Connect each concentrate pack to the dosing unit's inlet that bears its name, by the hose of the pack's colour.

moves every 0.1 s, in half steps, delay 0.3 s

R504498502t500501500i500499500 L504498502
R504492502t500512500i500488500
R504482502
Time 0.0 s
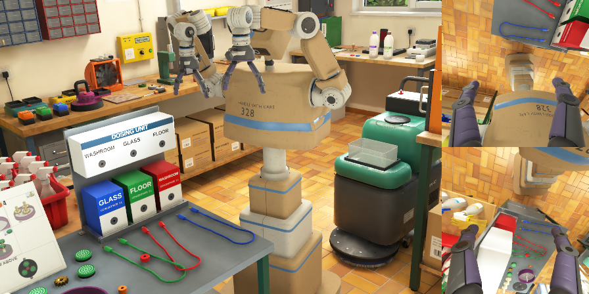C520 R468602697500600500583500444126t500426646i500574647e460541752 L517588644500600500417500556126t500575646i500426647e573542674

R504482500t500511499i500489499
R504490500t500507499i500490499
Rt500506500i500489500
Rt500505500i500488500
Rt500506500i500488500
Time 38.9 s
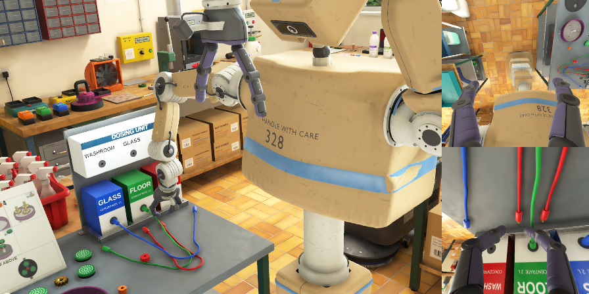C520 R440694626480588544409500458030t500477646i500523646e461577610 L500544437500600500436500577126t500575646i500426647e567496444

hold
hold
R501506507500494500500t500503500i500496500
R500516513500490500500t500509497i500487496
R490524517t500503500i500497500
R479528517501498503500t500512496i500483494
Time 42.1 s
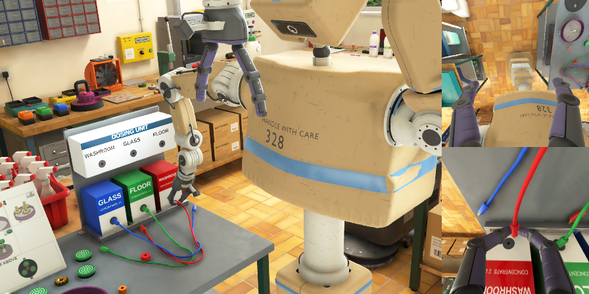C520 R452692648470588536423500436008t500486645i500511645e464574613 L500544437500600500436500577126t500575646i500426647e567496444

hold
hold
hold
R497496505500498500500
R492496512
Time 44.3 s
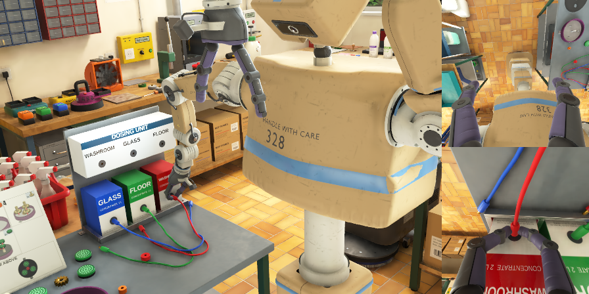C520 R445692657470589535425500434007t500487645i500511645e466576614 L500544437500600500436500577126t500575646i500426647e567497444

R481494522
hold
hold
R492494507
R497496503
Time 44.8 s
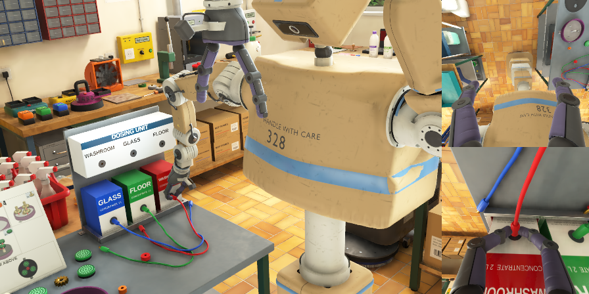C520 R444692658470589534425500434007t500487644i500511645e466577614 L500544437500600500436500577126t500575646i500426647e567497444

R497496501
hold
hold
hold
hold
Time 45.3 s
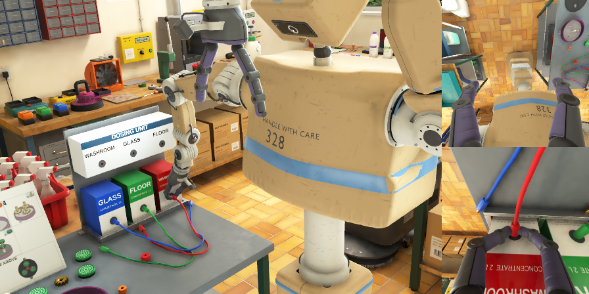C520 R445693658470589535425500434007t500487644i500511645e466577614 L500544437500600500436500577126t500575646i500426647e567497444

hold
R500496500
R503496497
R504496495
Rt500532480i500455465
Rt500527485i500461473
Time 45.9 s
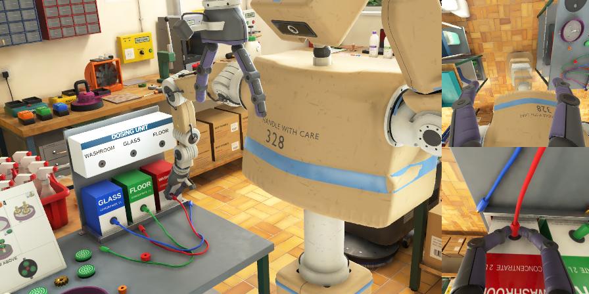C520 R445692658469588535425500434007t500487644i500511645e466577614 L500544437500600500436500577126t500575646i500426647e567496444

Rt500523488i500466479
Rt500526486i500462475
Rt500530482i500458469
Rt500525487i500465478
Rt500509496i500487494
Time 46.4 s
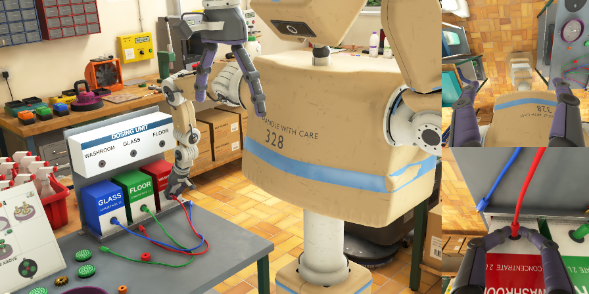C520 R445692657469588536425500434008t500486645i500511646e466577614 L500544437500600500436500577126t500575646i500426647e567496444

Rt500499500i500501500
Rt500497500i500503500
Rt500495500i500505500
R503498499t500491500i500511500
Rt500491500
Rt500496501i500506501
R503494499t500503501i500499501
R506484496t500509498i500486496
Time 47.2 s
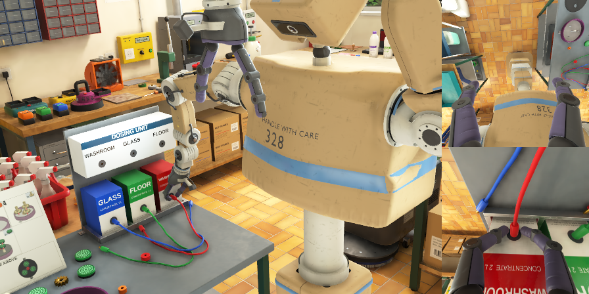C520 R445692657469588535425500434027t500477645i500521646e466577614 L500544437500600500436500577126t500575646i500426647e567496444

R507470494t500504500i500497500
R512452488t500512496i500483493
R523446489500506500500t500498501i500505502
R539478501500526500500
R554518516500546500500
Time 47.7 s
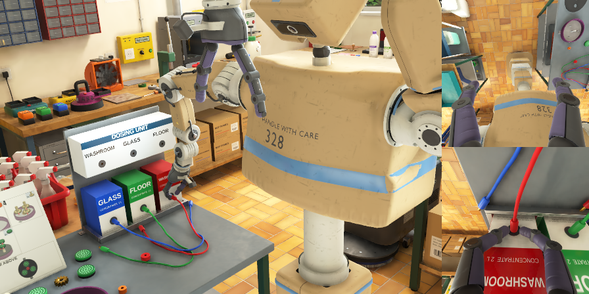C520 R446687656469588536425500434015t500483645i500514645e463571613 L500544437500600500436500577126t500575646i500426647e567496444

R556542522501554503500
R553546523502554501500
R541534517502538501500
R527522513502524501500
R513510506
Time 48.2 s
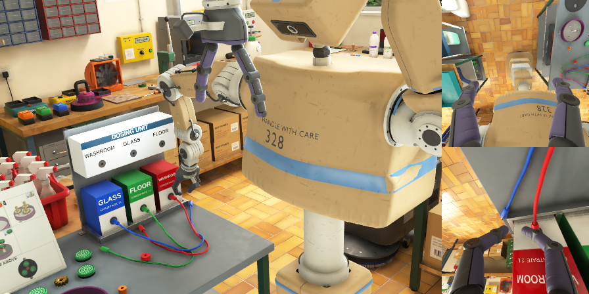C520 R459691660484588545405500467022t500480646i500519647e464574613 L500544437500600500436500577126t500575646i500426647e567496444

hold
R503496499500500500500
hold
hold
R501504507
R500514513
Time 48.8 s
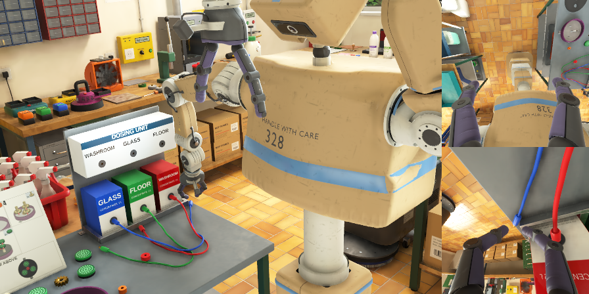C520 R462695661489588547402500478023t500480646i500519647e466578614 L500544437500600500436500577126t500575646i500426647e567496444

R500524520
R498530523
R499530517
R501526507
R502518501
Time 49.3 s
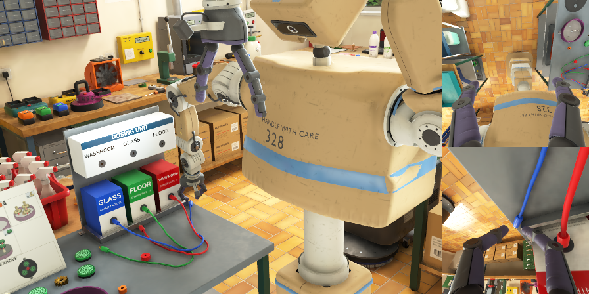C520 R461700665489588547402500478023t500480646i500519647e470585614 L500544437500600500436500577126t500575646i500426647e567496444

R502512501t500504500i500499500
R502510501i500501500
R504510502t500504500i500502501e502518492
R506510501t500504500
Rt500504500i500503501
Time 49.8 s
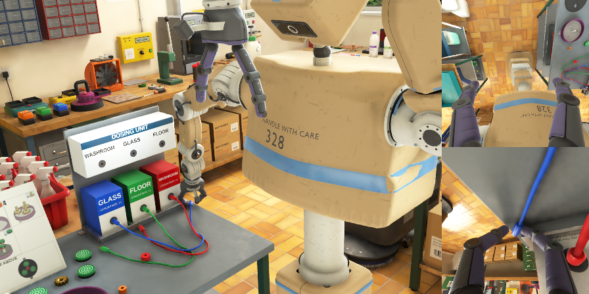C520 R461705666488587547403499478017t500483646i500516645e473591614 L500544437500600500436500577126t500575646i500426647e567496444

R500504500500502500500
Rt500503501
Rt500503501
Rt500504501
R496502500t500504500
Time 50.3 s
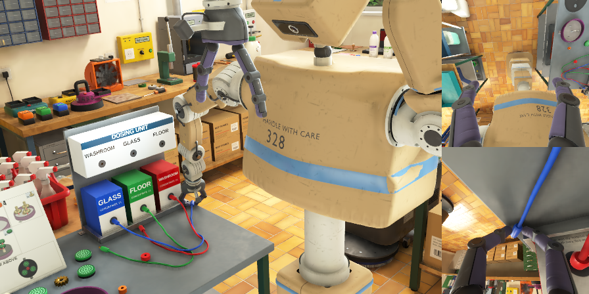C520 R462706666490587548402500478015t500487646i500519646e473592613 L500544437500600500436500577126t500575646i500426647e567496444

R497490497t500506497i500491497
R494474493t500520489i500471486
R491448485499492502500t500529480i500456472
R483428470497484501500t500524486i500464480
R468414459498478499500t500521488i500467483
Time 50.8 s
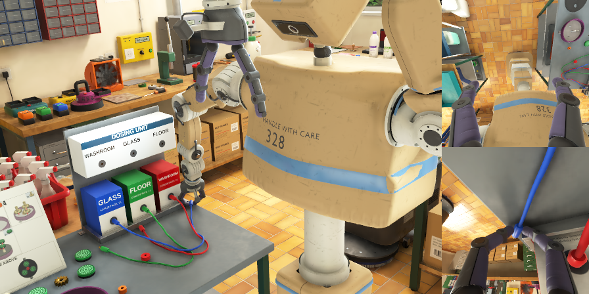C520 R461704666490587547402500478012t500490646i500519646e472591613 L500544438500600500436500577126t500575646i500426647e567497444

R462410454498472499500t500524485i500463478
R457410454496468498500t500527482i500459473
R456410453496468498500t500530479i500455469
R457412454496468498500t500531478i500454467
R457412454496468498500
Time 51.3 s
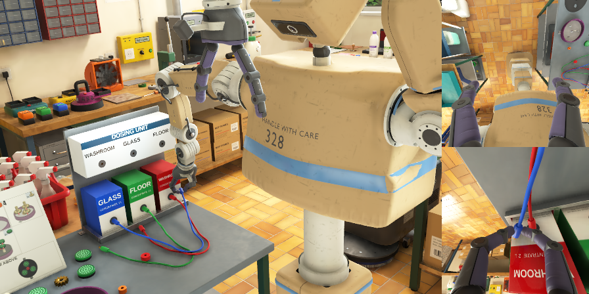C520 R451682655480588542410500457008t500492644i500517645e459565610 L500544437500600500436500577126t500575646i500426647e567496444

R456410453496468498500
R456408453496468498500
R456410453496468498500
R456412453498470499500
R457414456498474499500
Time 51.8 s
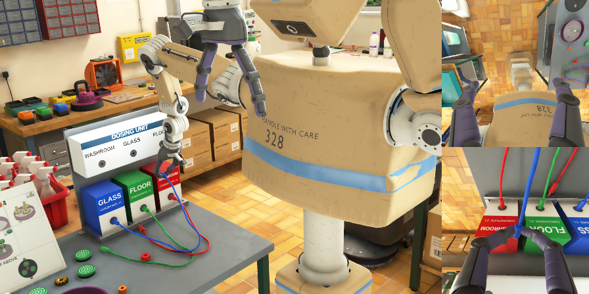C520 R438658642470590533426500432007t500492644i500517645e452543599 L500544437500600500436500577126t500575646i500426647e567496444

R461426465498480499500
R469452486
R479480508498496499500
R488492512
R500496504500500500500
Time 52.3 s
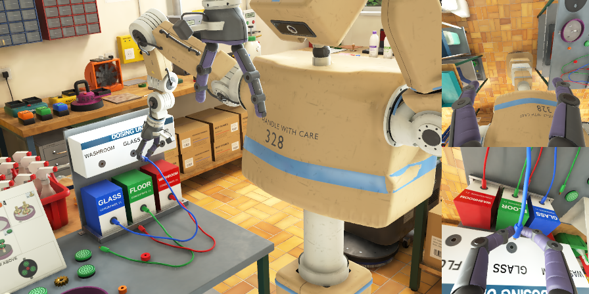C520 R427639632465590525442500419007t500492644i500517645e452527587 L500544437500600500436500577126t500575646i500426647e567496444

Rt500528481i500456469
R503496497t500523486i500462477
Rt500518491i500469484
Rt500512494i500477490
hold
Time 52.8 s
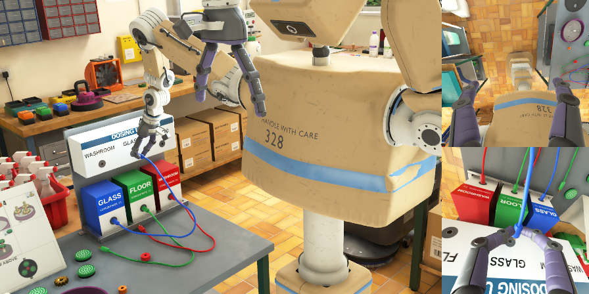C520 R425638634465590524442500418008t500492644i500517645e452527587 L500544437500600500436500577126t500575646i500426647e567496444

Rt500514493
hold
hold
hold
hold
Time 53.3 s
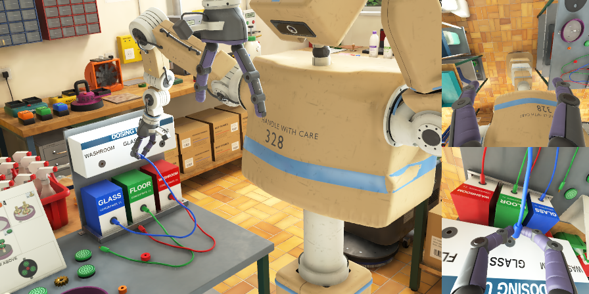C520 R425638634465590524442500418009t500491645i500517645e452527587 L500544437500600500436500577126t500575646i500426647e567496444

hold
hold
R498498510498510499500e492508494
R492498516497518497500
R490498517497516497500
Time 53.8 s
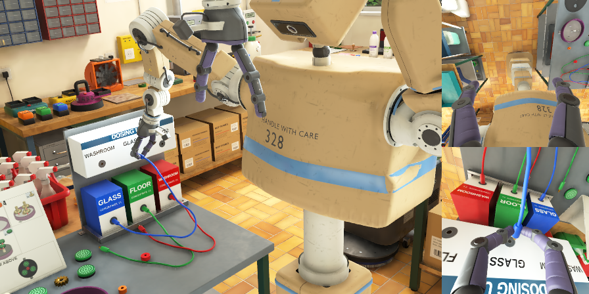C520 R425638634465590525442500418009t500491645i500517645e452527587 L500544437500600500436500577126t500575646i500426647e567496444

R488496516499512497500
R490496517
R492496516
R491496514t500516492i500474488
R489498515t500519490i500469484
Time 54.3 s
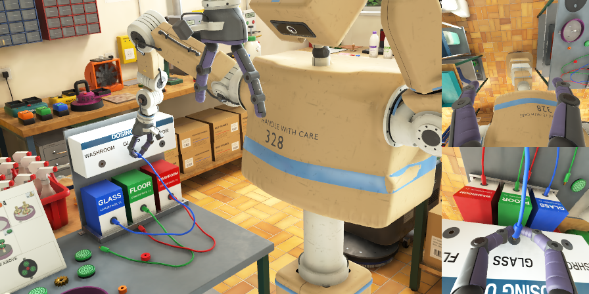C520 R421639639471592527433500426009t500491645i500517645e451529587 L500544437500600500436500577126t500575646i500426647e567496444

R492498512t500523487i500465480
Rt500526484i500461475
Rt500528482i500457471
Rt500531478i500454466
Rt500530479
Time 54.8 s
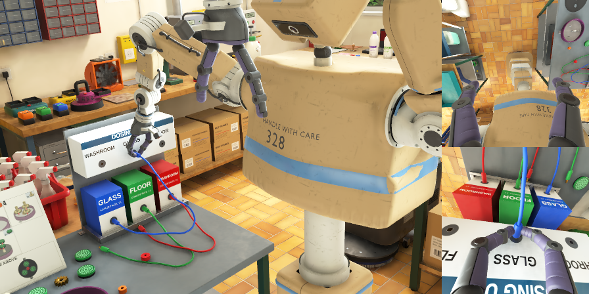C520 R420639640471592526433500426008t500492645i500516645e451530588 L500544437500600500436500577126t500575646i500426647e567496444

hold
R494496508
R490496511
R488496512
R486498516
R484498519t500530478i500454467
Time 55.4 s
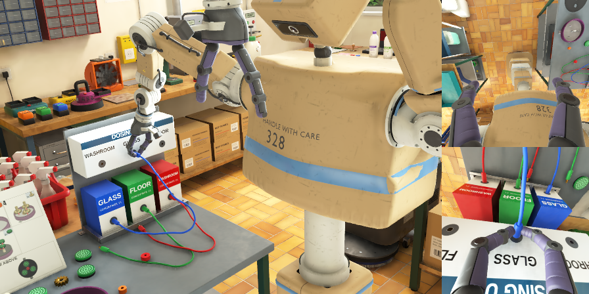C520 R420639640471592526433500426007t500493644i500516645e451530588 L500544437500600500436500577126t500575646i500426647e567497444

hold
hold
R495498506
R499496502
hold
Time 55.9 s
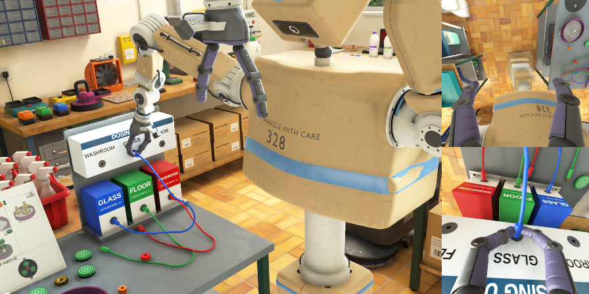C520 R419639641472592526433500426007t500493643i500517645e451531589 L501544437500600500436500577126t500575646i500426647e567497444

hold
R499496502
hold
hold
R501496498
R503496497
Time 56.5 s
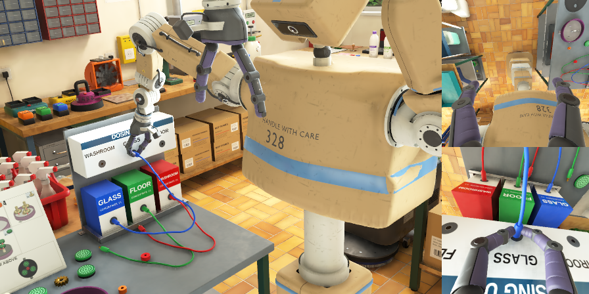C520 R419639641471592527433500426007t500493643i500516645e451530589 L500544437500600500436500577126t500575646i500426647e567497444

hold
R503496497
hold
hold
Rt500517491i500473487
Rt500501500i500499500
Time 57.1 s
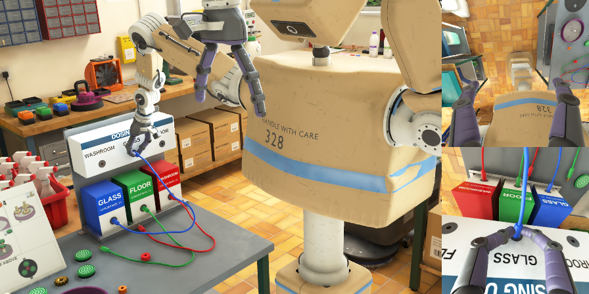C520 R419639641471592527433500426007t500492643i500516645e451530588 L500544437500600500436500577126t500575646i500426647e567496444

Rt500498500i500502500
Rt500497500i500504500
Rt500490500i500506500
Rt500487501i500507501
R504498500t500488501i500503501
Rt500495501i500500501
hold
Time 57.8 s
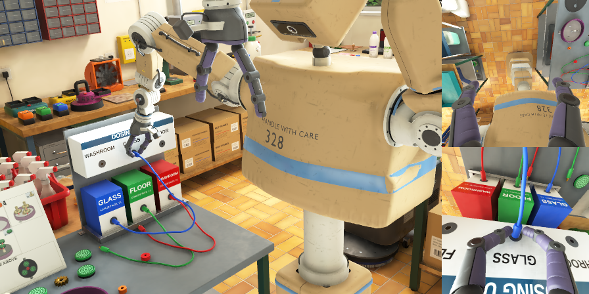C520 R419639640471592527433500426020t500485644i500521645e451530588 L500544437500600500436500577126t500575646i500426647e567496444

Re517492521
Re532486535
Re535488538
R504496500e534492536
Re534496536
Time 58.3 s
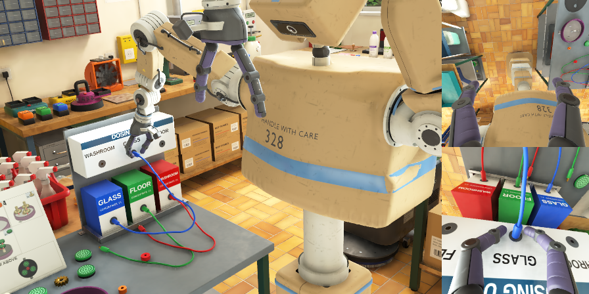C520 R419639640471592527433500426029t500477646i500523647e455528592 L500544437500600500436500577126t500575646i500426647e567496444

Re532500535
R503492499e529500529
R505480498e519492511
R511466494e514478493
R515448487e516462481
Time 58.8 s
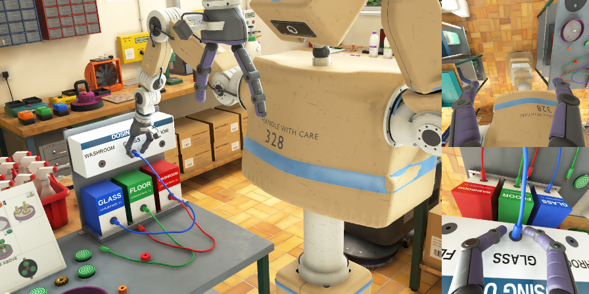C520 R419638640470592527433500426029t500477646i500523647e464526601 L500544437500600500436500577126t500575646i500426647e567496444

R507450475500502500500
R481482451501506503500
R460524439503508503500
R454554446503508503500
R460574457501510503500
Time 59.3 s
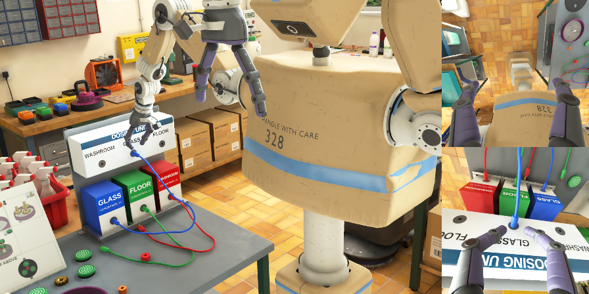C520 R419630634470591528431500427029t500477646i500523647e467519596 L500544437500600500436500577126t500575646i500426647e567496444

R471588467501510503500e447582509
R481590474503510503500
R491592476503510503500
R500594480503508503500
R507594485503508503500
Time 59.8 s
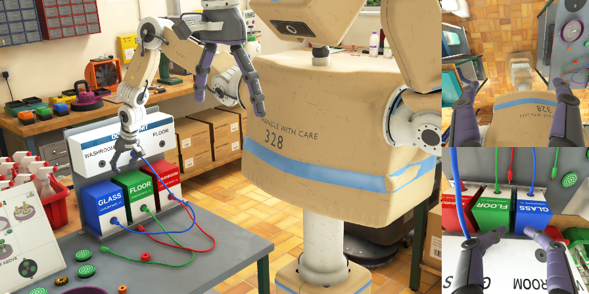C520 R409649624471590532426500433029t500477646i500523647e456532597 L500544437500600500436500577126t500575646i500426647e567496444

R518596491503510503500
R528592496505510504500
R537586497505508504500
R545580499503508503500
R545566499501506503500
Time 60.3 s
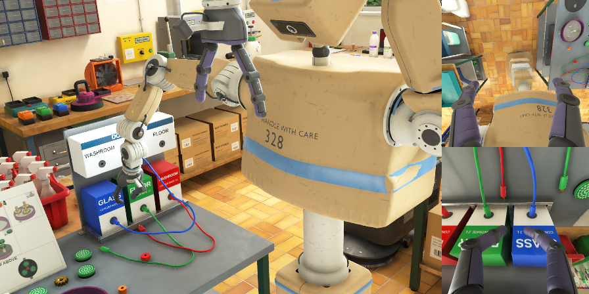C520 R411678620473588538419500441029t500477646i500523647e457569608 L500544437500600500436500577126t500575646i500426647e568496444

R534542498
R522522499
R513506501
hold
R503496499
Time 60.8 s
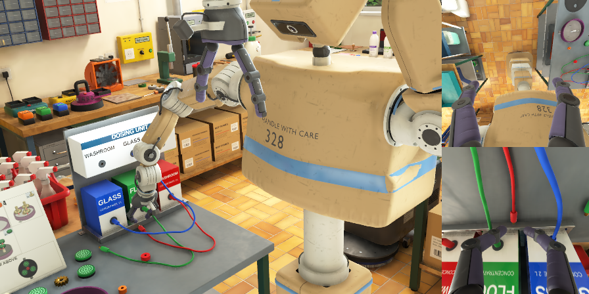C520 R420694620473588540416500445029t500477646i500523647e465586610 L500544437500600500436500577126t500575646i500426647e567496444

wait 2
R497504505
R495514511
R492524516500498500500
R491530520
R493530515
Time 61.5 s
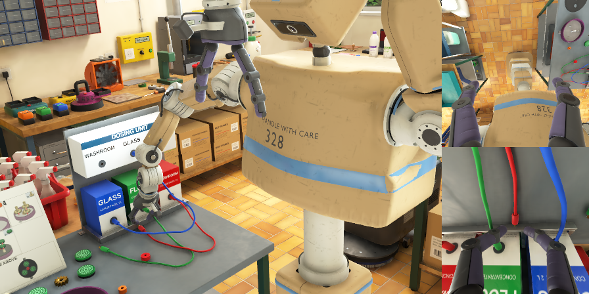C520 R420696621473588540417500445029t500477646i500523647e466588610 L500544437500600500436500577126t500575646i500426647e567496444

R497522505
R502518501t500499501
R504512500t500504500i500495500
R504510500
R502508501t500505500i500495500
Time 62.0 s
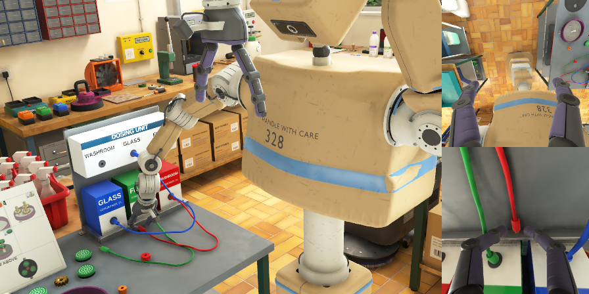C520 R417704624473588540417500444029t500477646i500523647e468596607 L500544437500600500436500577126t500575646i500426647e567496444

Rt500504500i500495500
Rt500504500
Rt500505500i500495500
Ri500496500
R503506499t500505500i500496500
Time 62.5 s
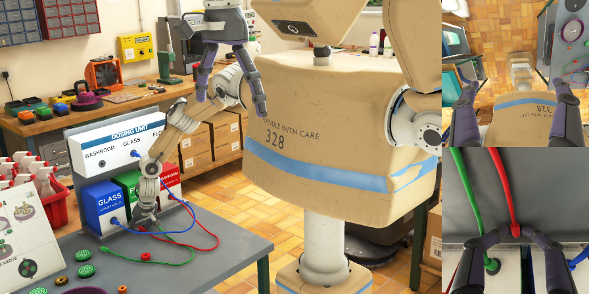C520 R418706624473587540417500444019t500481646i500517646e468598606 L500544437500600500436500577126t500575646i500426647e567496444

R503506499t500505500i500498500
Rt500502499
R503504499t500517493i500476489
R503490497t500530483i500459473
R503472493t500536476i500452461
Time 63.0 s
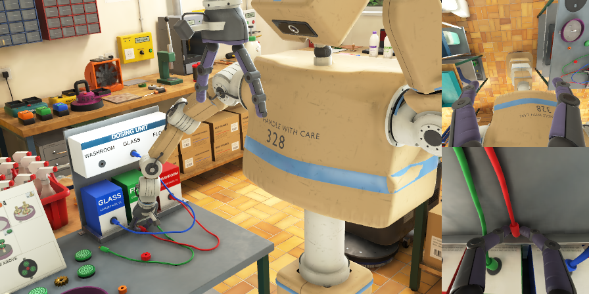C520 R418706624473587541417501444014t500484646i500515647e468598606 L500544437500600500436500577126t500575646i500426647e567496444

R493446486t500535477
R485424475497502501500
R473412468t500533478i500452462
R463404465498504499500
R464398468497504497500
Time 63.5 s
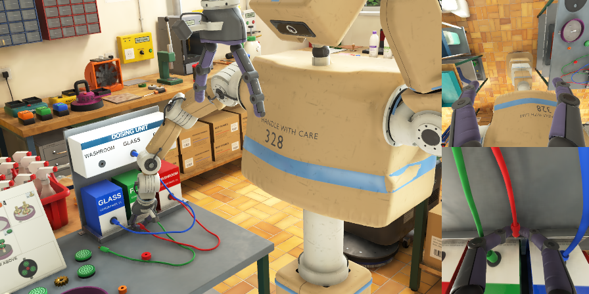C520 R416698622473588540417500444008t500488645i500513646e465589609 L500544438500600500436500577126t500575646i500426647e567496444

R469392472497504497500
R476388480496506498500
R483386485496506498500
R489384490497504497500
R493386497497504497500
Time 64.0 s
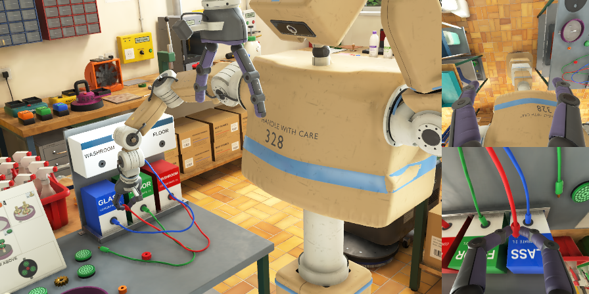C520 R408675614475589539416500446008t500488644i500513646e458574608 L500544437500600500436500577126t500575646i500426647e567496444

R490388498496504498500
R486404498496504498500
R481438507
R483476514
R490492513
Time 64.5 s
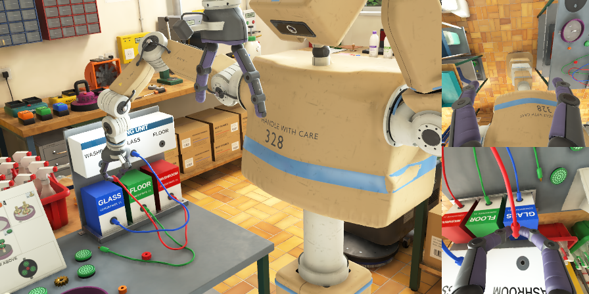C520 R403643611478590537413499450008t500488644i500513646e455540601 L500544437500600500436500577126t500575646i500426647e567496444

hold
hold
hold
R504494500
hold
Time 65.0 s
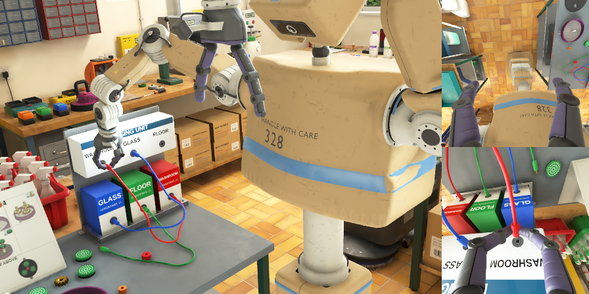C520 R399639614479591536413500451008t500488644i500513646e455540600 L500544437500600500436500577126t500575646i500426647e567496444

hold
hold
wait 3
R500498509502490501500
R497500516504482502500
R493498519504484502500
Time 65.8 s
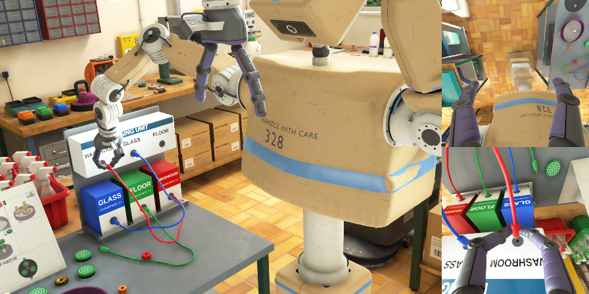C520 R399638613479591537413499451008t500488644i500513646e455540600 L500544437500600500436500577126t500575646i500426647e567496444

R492496516504492502500t500531480i500454465
R493496515502496501500t500526485i500460473
R491498514t500521490i500467481
R491496514t500515493i500475487
R491496516t500519491i500469483
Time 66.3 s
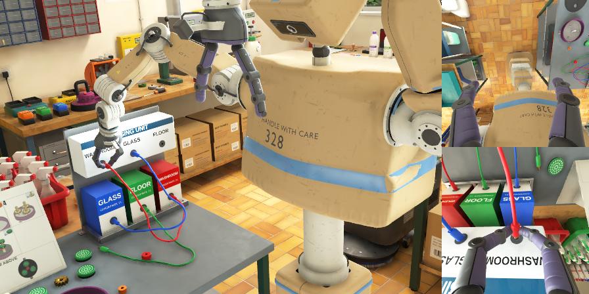C520 R397639617474589537419500442008t500488644i500513646e456539601 L500544437500600500436500577126t500575646i500426647e567496444

Rt500523488i500465479
R495496511t500527485i500461474
Rt500530482i500457470
Rt500533479i500454465
Rt500534477i500453462
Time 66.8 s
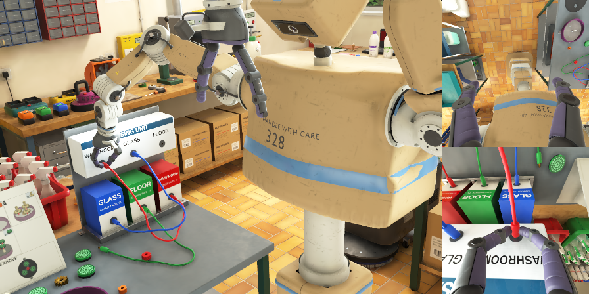C520 R395639619474590536419500441008t500487645i500512646e455541601 L500544437500600500436500577126t500575646i500426647e567496444

hold
Rt500533478
R494496513
R491496516
R489498519
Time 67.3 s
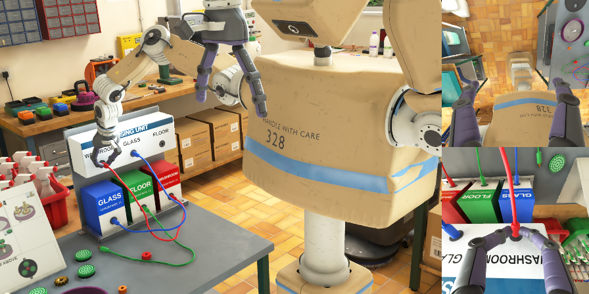C520 R395639619474590536419500441007t500488644i500512646e455541601 L500544437500600500436500577126t500575646i500426647e567496445

R488498521
R488498521
hold
R493498515
R498498510
